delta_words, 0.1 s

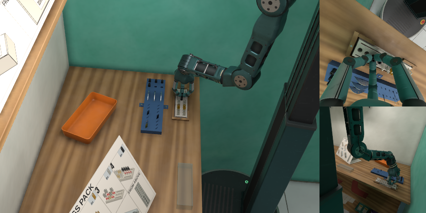R 183 1259 1374, 0 100 0, -6 0 -100, 5, tips 0 -10 152, 10 6 152, -9 5 152. Base. Camera 1292, 4 70 71, 100 -6 0

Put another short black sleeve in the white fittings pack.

R down 4 tipaway 0 close 5t500505497i493496496m508496496 B500500500
